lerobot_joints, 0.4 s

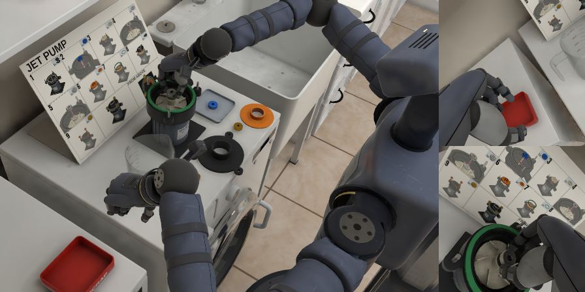R joints 101 26 -98 92 65 -73 72, 621 -62 167, 0 0 -100, 100 0 0, 9, tips 15 30 125, 16 64 125, 7 44 69, -9 40 61, -21 40 55. L joints 90 80 -72 127 74 -79 48, 465 320 215, 0 0 -100, -100 0 0, 25, tips 15 -19 125, 15 -75 125, 6 -43 74, -10 -40 66, -22 -39 59. Torso joints 672. Base. Camera 118 760 1059, 26 -61 -75, -86 -49 11
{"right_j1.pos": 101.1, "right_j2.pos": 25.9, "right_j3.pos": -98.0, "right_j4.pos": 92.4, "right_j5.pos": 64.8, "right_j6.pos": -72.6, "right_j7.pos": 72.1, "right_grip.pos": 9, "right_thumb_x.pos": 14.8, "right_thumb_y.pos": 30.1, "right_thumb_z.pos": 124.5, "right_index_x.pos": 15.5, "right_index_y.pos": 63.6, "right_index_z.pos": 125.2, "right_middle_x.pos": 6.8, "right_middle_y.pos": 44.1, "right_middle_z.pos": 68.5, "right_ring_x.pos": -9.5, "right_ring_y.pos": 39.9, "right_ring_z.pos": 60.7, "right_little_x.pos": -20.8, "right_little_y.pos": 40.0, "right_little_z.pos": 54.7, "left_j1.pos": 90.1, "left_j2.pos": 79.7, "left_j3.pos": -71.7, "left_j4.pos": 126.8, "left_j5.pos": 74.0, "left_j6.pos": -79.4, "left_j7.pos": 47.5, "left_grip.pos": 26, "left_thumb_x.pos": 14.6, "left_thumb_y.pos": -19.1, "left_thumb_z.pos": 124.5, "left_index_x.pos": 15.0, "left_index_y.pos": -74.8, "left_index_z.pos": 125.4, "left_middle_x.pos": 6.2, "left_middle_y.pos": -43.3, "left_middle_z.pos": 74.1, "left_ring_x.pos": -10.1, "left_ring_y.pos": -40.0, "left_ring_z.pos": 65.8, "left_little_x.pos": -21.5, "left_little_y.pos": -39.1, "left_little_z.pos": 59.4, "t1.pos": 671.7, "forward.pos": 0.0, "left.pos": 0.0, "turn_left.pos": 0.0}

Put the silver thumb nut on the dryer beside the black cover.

{"right_j1.pos": 101.6, "right_j2.pos": 25.9, "right_j3.pos": -97.6, "right_j4.pos": 92.3, "right_j5.pos": 65.4, "right_j6.pos": -73.1, "right_j7.pos": 71.7, "right_grip.pos": 0, "right_thumb_x.pos": 16.6, "right_thumb_y.pos": 48.4, "right_thumb_z.pos": 119.2, "right_index_x.pos": 18.1, "right_index_y.pos": 48.6, "right_index_z.pos": 120.1, "right_middle_x.pos": 6.9, "right_middle_y.pos": 44.1, "right_middle_z.pos": 64.1, "right_ring_x.pos": -9.4, "right_ring_y.pos": 40.8, "right_ring_z.pos": 57.5, "right_little_x.pos": -21.0, "right_little_y.pos": 40.7, "right_little_z.pos": 52.0, "left_j1.pos": 90.1, "left_j2.pos": 79.7, "left_j3.pos": -71.7, "left_j4.pos": 126.8, "left_j5.pos": 74.0, "left_j6.pos": -79.4, "left_j7.pos": 47.5, "left_grip.pos": 26, "left_thumb_x.pos": 14.3, "left_thumb_y.pos": -18.8, "left_thumb_z.pos": 124.5, "left_index_x.pos": 15.6, "left_index_y.pos": -74.7, "left_index_z.pos": 125.3, "left_middle_x.pos": 6.1, "left_middle_y.pos": -43.4, "left_middle_z.pos": 75.0, "left_ring_x.pos": -10.2, "left_ring_y.pos": -40.2, "left_ring_z.pos": 65.5, "left_little_x.pos": -21.2, "left_little_y.pos": -39.1, "left_little_z.pos": 60.2, "t1.pos": 671.7, "forward.pos": -0.1, "left.pos": 0.0, "turn_left.pos": 0.0}
